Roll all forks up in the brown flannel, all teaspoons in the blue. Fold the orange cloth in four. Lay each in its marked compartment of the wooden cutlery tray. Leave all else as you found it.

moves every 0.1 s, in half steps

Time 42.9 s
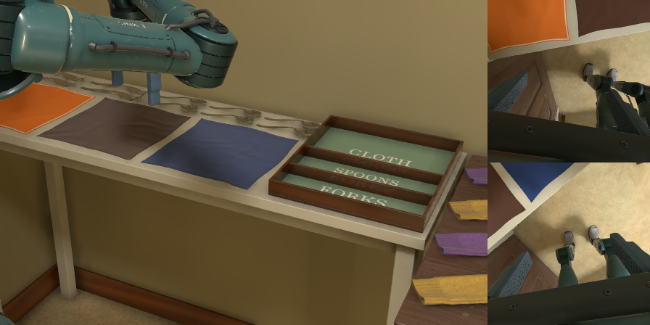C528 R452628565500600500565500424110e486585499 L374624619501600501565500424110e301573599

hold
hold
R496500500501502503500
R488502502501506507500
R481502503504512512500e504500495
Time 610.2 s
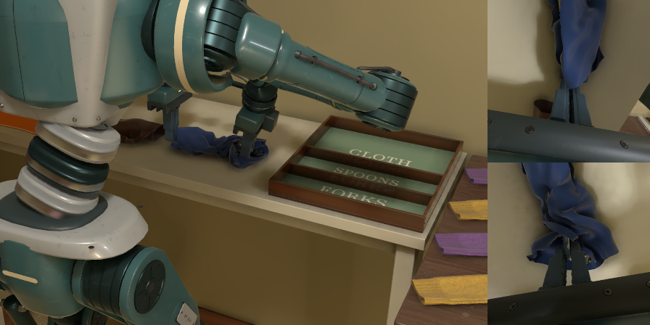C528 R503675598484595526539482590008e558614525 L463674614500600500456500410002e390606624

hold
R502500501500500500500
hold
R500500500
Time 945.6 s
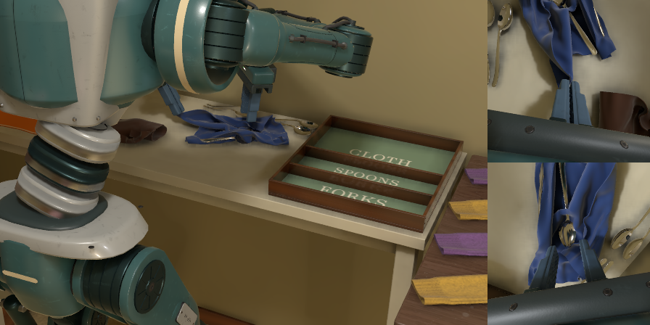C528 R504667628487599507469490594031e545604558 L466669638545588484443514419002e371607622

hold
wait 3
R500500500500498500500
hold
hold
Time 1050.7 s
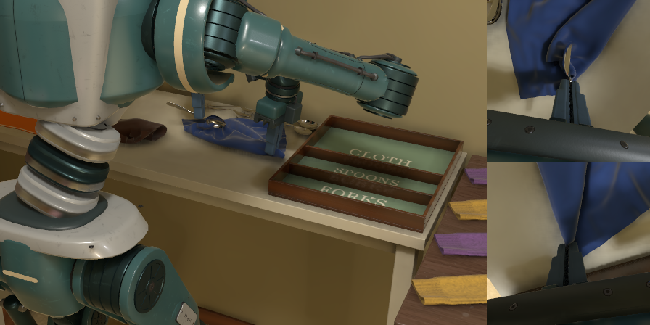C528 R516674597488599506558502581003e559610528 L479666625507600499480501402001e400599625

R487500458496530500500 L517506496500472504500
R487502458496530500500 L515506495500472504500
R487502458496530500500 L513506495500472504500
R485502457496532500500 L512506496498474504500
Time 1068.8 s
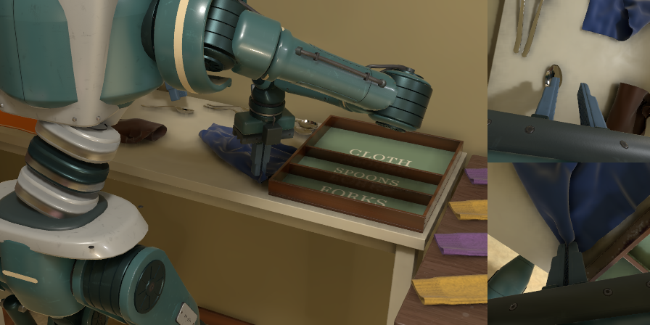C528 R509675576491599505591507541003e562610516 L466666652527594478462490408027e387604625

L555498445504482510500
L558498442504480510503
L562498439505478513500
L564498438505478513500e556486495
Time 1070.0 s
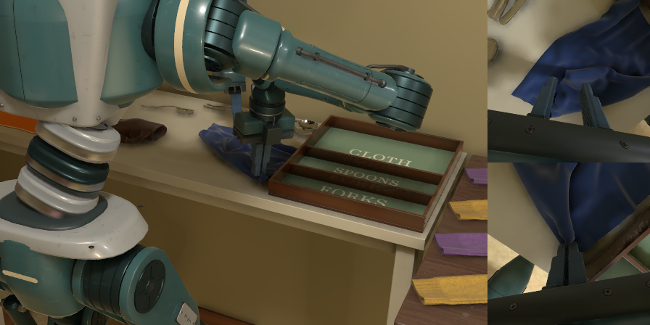C528 R509675576491599505591507541003e562610516 L500665619510599496502495400033e419600617

hold
hold
L500500500
hold
hold
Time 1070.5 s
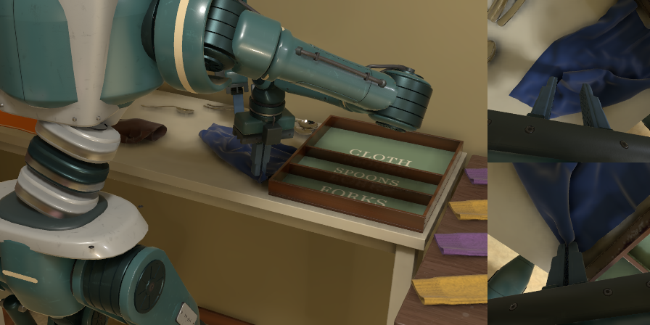C528 R509675576491599505591507541003e562610516 L500665619510599495503495400033e421600617

L500502500500504500500
L502504501502510501500
L502506501502518501500
L503506499503524499500
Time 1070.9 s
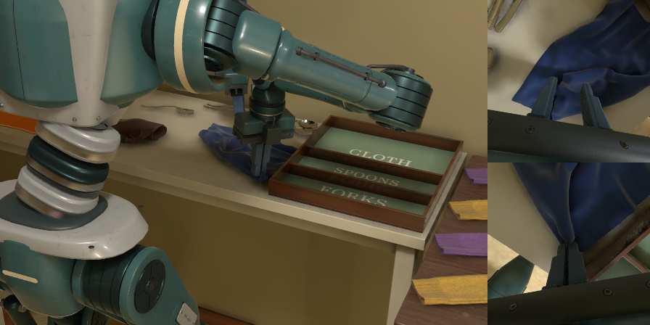C528 R509675576491599505591507541003e562610516 L501666619509600496493496400033e421601616

L504510500503530499500
L504512500503536499500e510496496
L504512500503536499500
L504512502504536500500
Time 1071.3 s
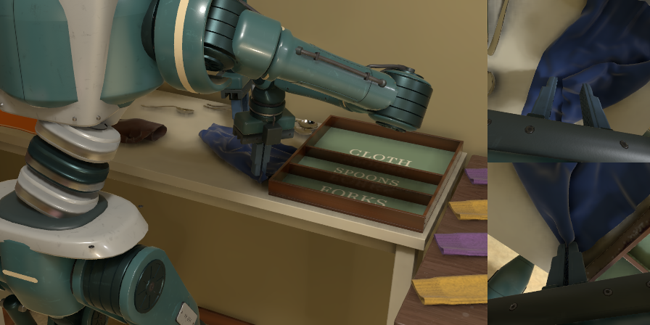C528 R509675576491599505591507541003e562610516 L502669619508600496467499406033e423601615

L504514502504536500500
L504514500504534500497
L503514499502530501500
L502512501502524501500
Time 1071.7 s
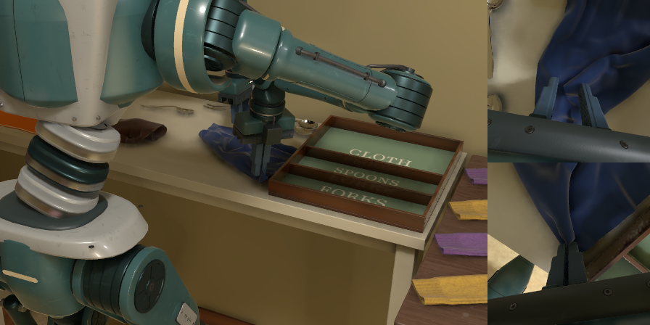C528 R509675576491599505591507541003e562610516 L502672619507600496445501416030e425602614

L500512500502516501500
L500510500502510501500
L500510500501506503500
L500510500501506503500
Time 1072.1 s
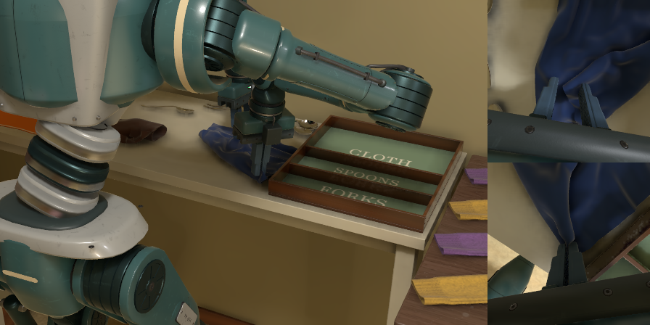C528 R509675576491599505591507541003e562610516 L502674619505600497439501421030e426603612

L500510500502506501500
L500510500502504501500
L500510500501502503500
L500508500501502503500
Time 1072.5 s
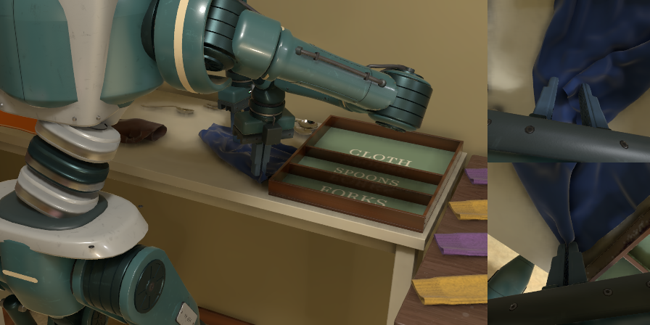C528 R509675576491599505591507541003e562610516 L502676619504600498436501423030e427604611

L500506500502502501500
L500504500502502501500
hold
hold
hold
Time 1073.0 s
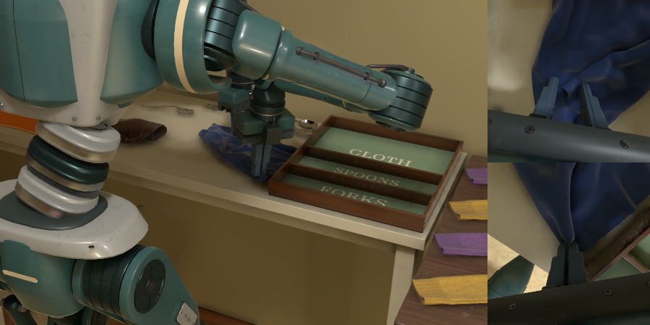C528 R509675576491599505591507541003e562610516 L502677619503600499436501424030e428604611

L499500497500500500497
L495500496
L495502496500500500497
L495502496
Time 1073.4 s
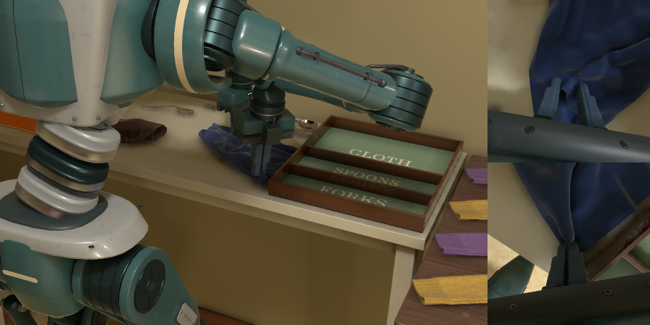C528 R509675576491599505591507541003e562610516 L502677618503600499436501424024e427604611

L496500494500500500497
L496500494
L495500496500500500497
L495500496
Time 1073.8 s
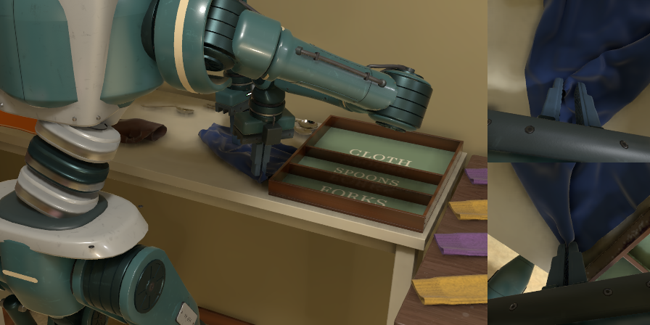C528 R509675576491599505591507541003e562610516 L501677617503600499436501424018e426604612

L497500497500500500497
hold
L500500500500500500497
hold
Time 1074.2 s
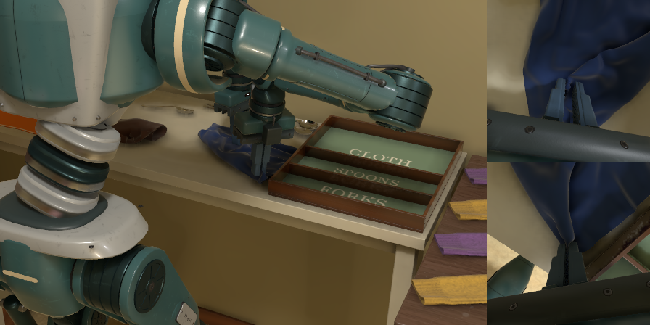C528 R509675576491599505591507541003e562610516 L500677617503600499436501424012e426604612

L500502500500500500497
L498500499
L494494498500500500497
L492486494
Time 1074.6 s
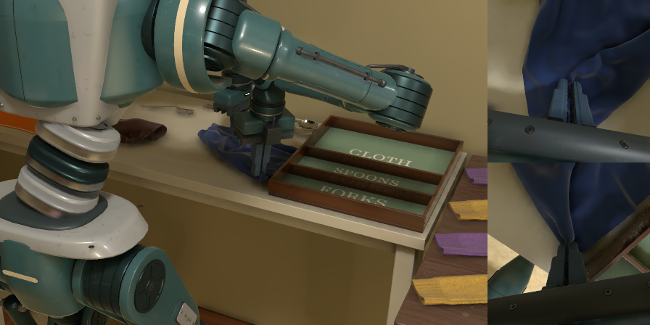C528 R509675576491599505591507541003e562610516 L500676616503600499436501424003e425604613

L485478489500500500497
L479470487e478478521
L477468486
L478470485499500502507
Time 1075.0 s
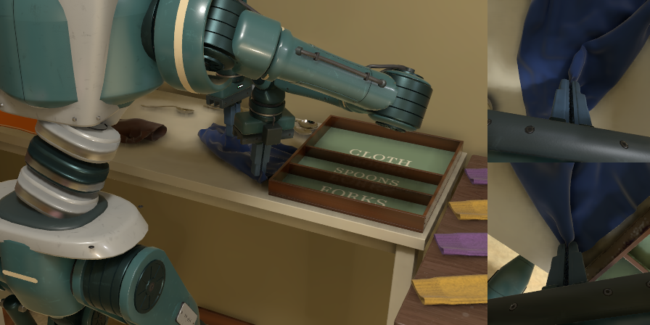C528 R509675576491599505591507541003e562610516 L496670614504600499436502424002e420600617

L484476487
L490484494
L494492498
hold
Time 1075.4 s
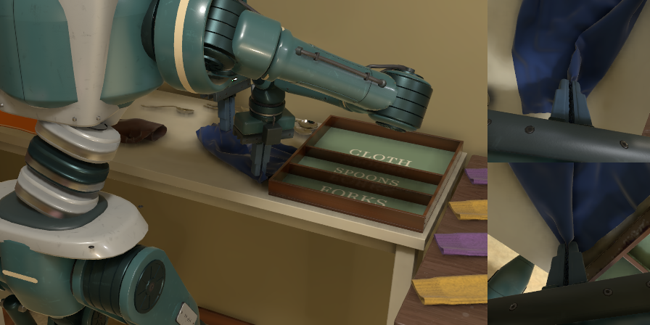C528 R509675576491599505591507541003e562610516 L493667612503600499436501424003e418598619

hold
hold
hold
R501494503500496500505 L491496501500500500505
R503488508501490498500 L480490501500498500500
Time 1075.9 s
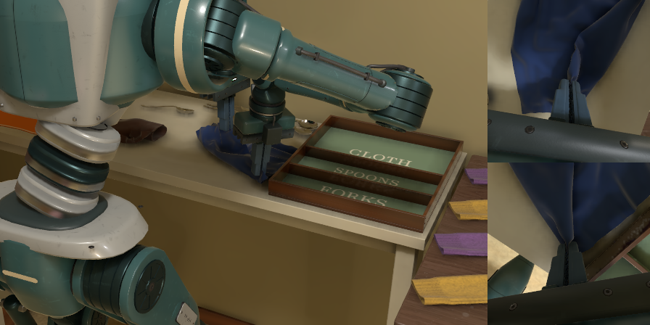C528 R509674576491599504590507542003e562610516 L493666612503600499435501424003e417598619

R505478513501484498500 L465482501500496500500
R506470518501478498500 L454478501498496499500
R506464522502472496500 L448472500498496499500
R507460525502470496500 L445466501500494500500
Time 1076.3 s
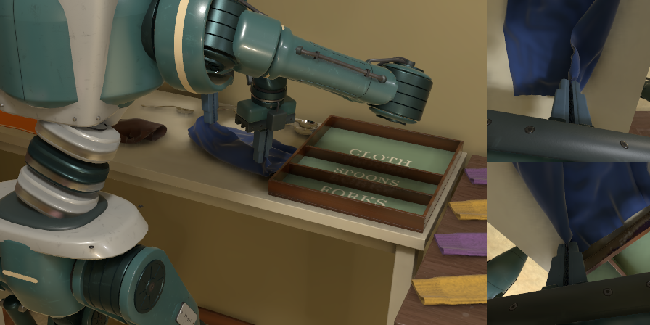C528 R510668580492600504582504557003e562608520 L483661612504600498438501422003e407596623

R510456528502470496500 L451464504499494502500
R512454529500472496500 L458464507499494502500
R513452531500476496500 L471462512e472472510
R514450534499480497500 L484458517499496502500
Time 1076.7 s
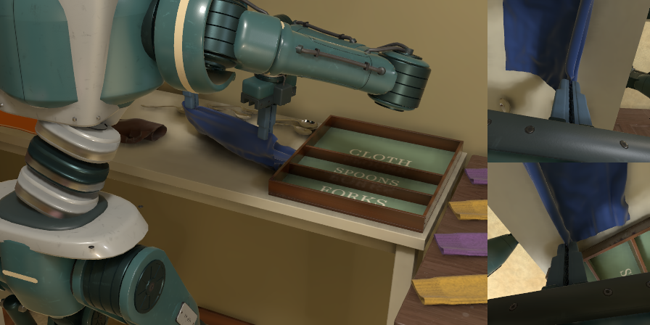C528 R513658587494600503569502573003e562604525 L474653613504600499441501419003e398591627

R516446539497482497500 L494454526501494503500
R520440545498482495500 L498448536501494503500
R523436548499482493500 L503444545500496504500
R525434549499484493500 L506444548502496505500
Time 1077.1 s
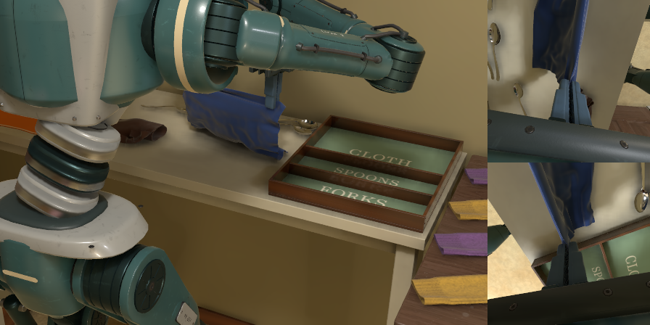C528 R516645596496600502558501582003e561600534 L474642620503600498444500417003e398585627

R526438547498488495500 L509446547502496505500
R527442546498490495500 L509450547503496503500
R526450543499492493500 L510456545503496503500
R525456538500496494500e492460529 L509460542506496502500
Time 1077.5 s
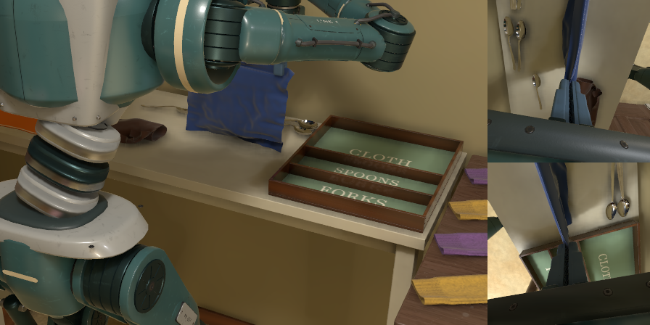C528 R520632607499600501550500587003e558594543 L477630629502600499446500416003e401579627

R525458538503498493500e495454522 L511464541508496501500
R527458539507498492500e495462517 L511464541509498499500
R526464537509498493500 L511468541510498497500
R523470533509500495500 L510472539512498498500
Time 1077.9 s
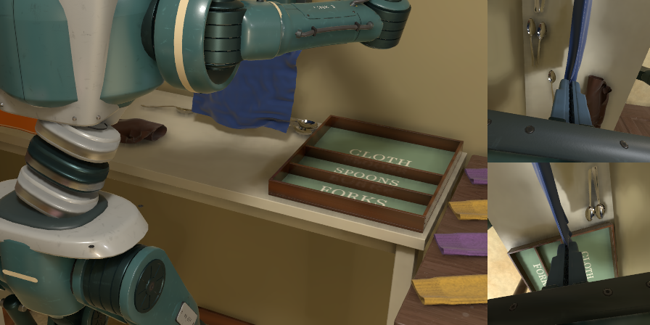C528 R524622616502600506548494588003e557586548 L481622637504600504448506415003e404575626

R520478525507500494500 L507480531511498500500
R515484515504500495500 L502488522
R510494506 L498494514504500502500
R508500501
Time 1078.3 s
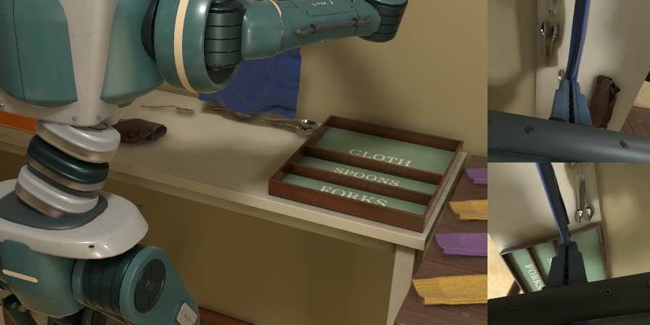C528 R526618620503600509547490588003e556584550 L482619641506600508448510415003e405573625

R509502499501502498500
R508502497
hold
hold
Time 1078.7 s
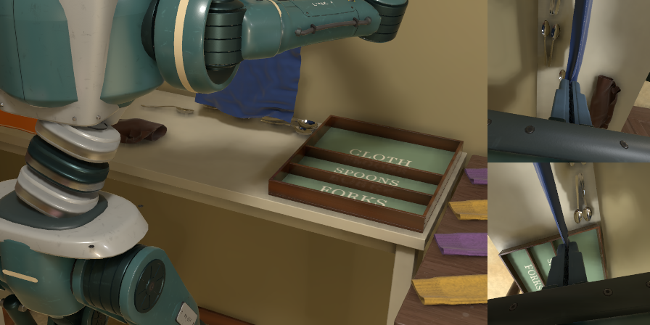C528 R526618620503599510547490588003e556584549 L482618641506599508448510415003e405573625

hold
hold
hold
hold
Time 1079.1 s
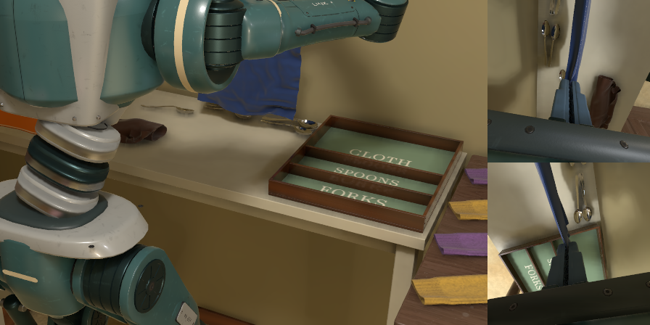C528 R526618620503599510547490588003e556584549 L482618641506599508448510415003e405573625

hold
hold
hold
hold
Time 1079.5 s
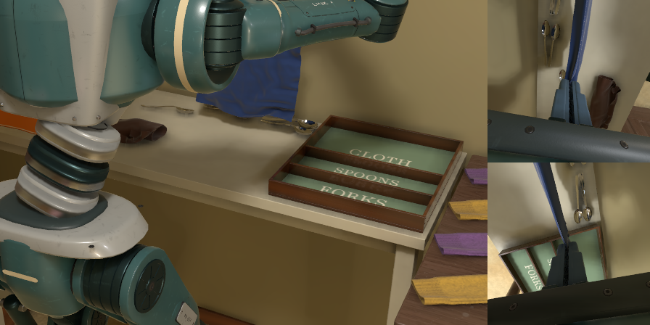C528 R526618620503599510547490588003e556584549 L482618641506599508448510415003e405573625

hold
hold
hold
hold
